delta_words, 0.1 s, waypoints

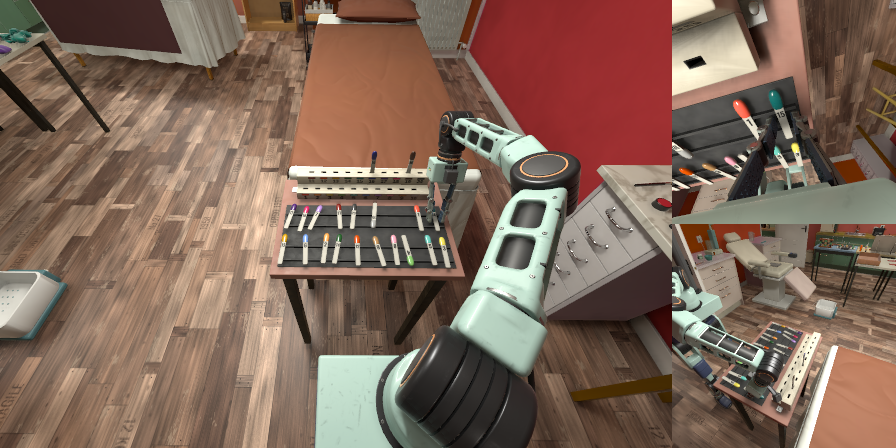R 321 688 559, -1 92 -38, 100 1 -2, 27. Base. Camera 713, 0 80 61, 100 0 0

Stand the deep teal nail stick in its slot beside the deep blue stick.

R up 1 ccw 1 B500499500
